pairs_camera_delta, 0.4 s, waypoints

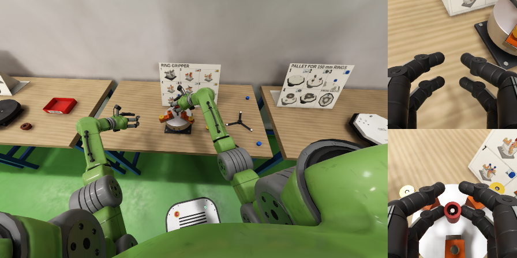R -110 -148 771, -64 -1 77, 56 -69 46, 16, tips 18 -16 147, 18 16 146, -18 17 147, -18 -17 147. L -349 -60 765, 33 -22 92, 90 35 -24, 19, tips 18 18 147, 18 -18 147, -18 -18 147, -18 18 146. Base. Camera 743, 0 -56 -83

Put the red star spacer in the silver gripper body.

R: position x=+0 y=+18 z=+26 rotation rx=+0.1 ry=+0.0 rz=+0.0 grip=+1 thumb thumb_x=+0 thumb_y=-1 thumb_z=-1 index index_x=+0 index_y=+0 index_z=+0 middle middle_x=+0 middle_y=-18 middle_z=-7 ring ring_x=+0 ring_y=+17 ring_z=-6 | L: position x=+0 y=+0 z=+0 grip=+1 index index_x=+0 index_y=+0 index_z=+0 middle middle_x=+0 middle_y=+0 middle_z=+0 ring ring_x=+0 ring_y=+0 ring_z=+0 | base forward=+0 left=+0 turn_left=+0.0
